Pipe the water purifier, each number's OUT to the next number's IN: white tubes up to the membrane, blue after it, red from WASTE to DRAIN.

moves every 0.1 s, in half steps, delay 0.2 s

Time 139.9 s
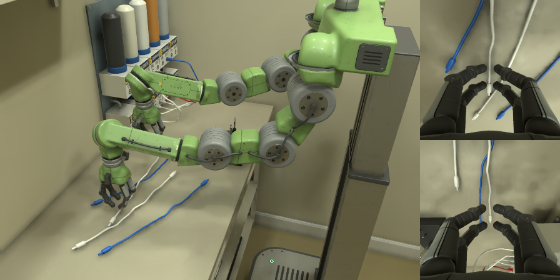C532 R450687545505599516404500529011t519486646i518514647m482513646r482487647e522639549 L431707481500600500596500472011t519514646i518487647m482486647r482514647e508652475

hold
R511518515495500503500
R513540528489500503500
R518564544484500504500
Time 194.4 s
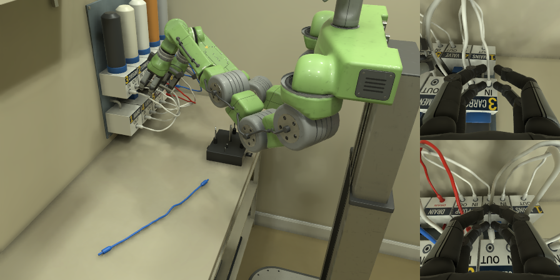C532 R458666609452587515471500404000t518493648i518507647m482508648r482492648e546648564 L447649573453588512476501403011t518514646i518487646m482487646r482514647e518618504

L560462427499446481500e509476488
L548474434498456483500e505480487
L530484454499470489500
L514492479500486494500
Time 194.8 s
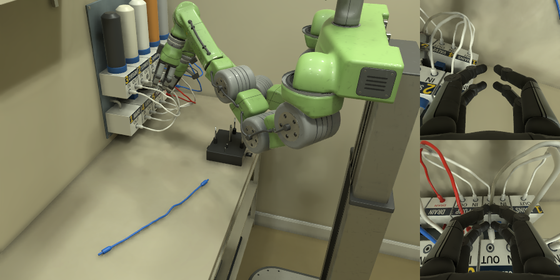C532 R459666609452587515471500404000t518493648i518507647m482508648r482492648e546648563 L461638557464593495516501401010t518514646i518487646m482487646r482514647e522613501

hold
hold
hold
R498496500
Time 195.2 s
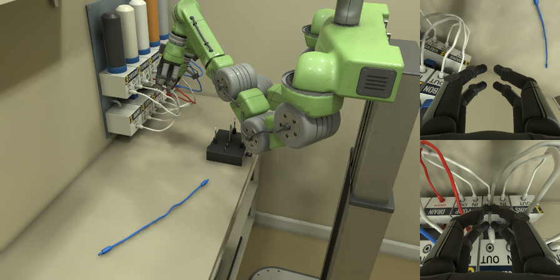C532 R459666609452587515471500404000t518493648i518507647m482508648r482492648e546648563 L463638555467594493522501402010t518514646i518487646m482487646r482514647e522612500

R483490508
R470486519
R471486517
R482488508
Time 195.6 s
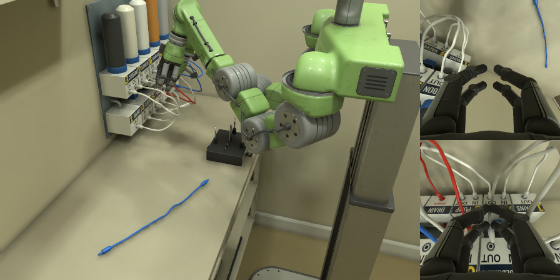C532 R455665612452587515471500404000t518493648i518507647m482508648r482492648e543645565 L463637555467594493522500402010t518514646i518487646m482487646r482514647e522612500

R492484498
R498476493
R496470493
R494468492
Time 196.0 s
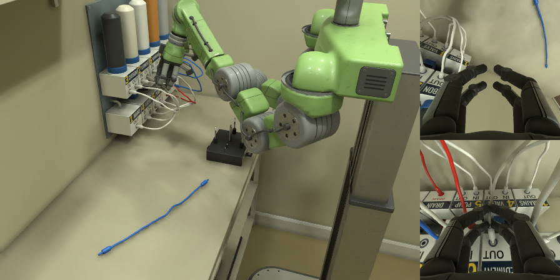C532 R453663613453587515470500404000t518493648i518507647m482508648r482492648e541643567 L463638555467594493522500402010t518514646i518487646m482487646r482514647e522611500

R487472495
R478476498
R470484503
R470494505m500447450
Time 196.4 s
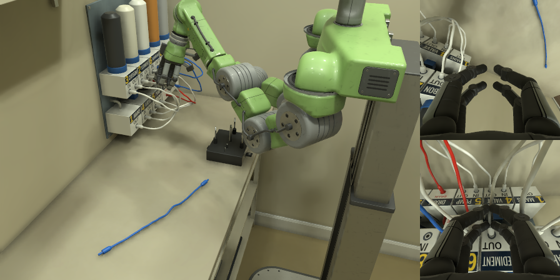C532 R453658612453587515470500405000t518493648i518507647m482508648r482492647e539640567 L464637555467594493522500402010t518514646i518487646m482487646r482514647e522612500

hold
L496502499
hold
hold
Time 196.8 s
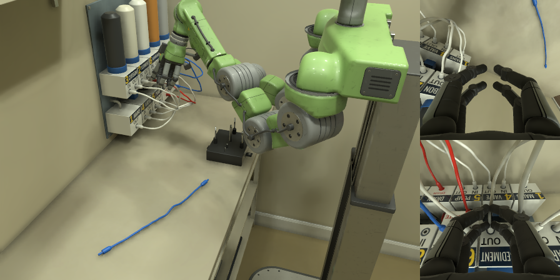C532 R451658612453587515470500405000t518493648i518507647m482508647r482492647e538639568 L464637554466594493522500402010t518514646i518487646m482487646r482514647e522612500

R496498499
R509498496
R509498496
hold
hold
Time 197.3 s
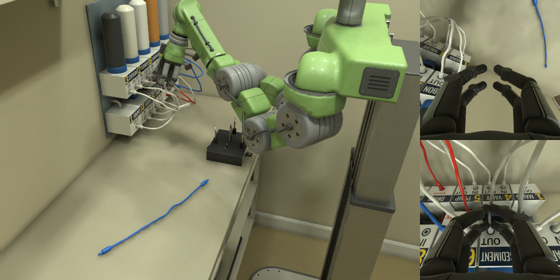C532 R452658612452587515470500404000t518493648i518507647m482508648r482492647e540640567 L463638555467594493522500402010t518514646i518487646m482487646r482514647e522612500

hold
hold
hold
Rt500537473i500453459m500451458r500548459
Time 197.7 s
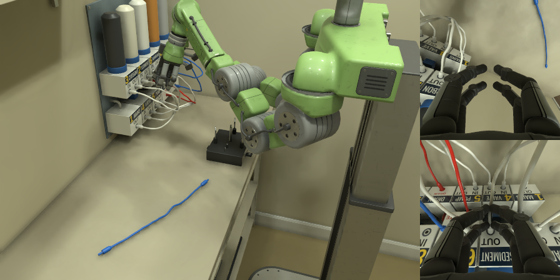C532 R452658612453587515471500404000t518493648i518507647m482508648r482492647e540640567 L463638555467594493522500402010t518514646i518487646m482487646r482514647e522612500

Rt500520487i500472481m500470480r500529481
Rt500500497i500498496m500496496r500504496
Rt500494499i500507500m500505499r500495499
Rt500493500i500508500m500506499r500494499
Rt500494501i500508501m500506500r500494500
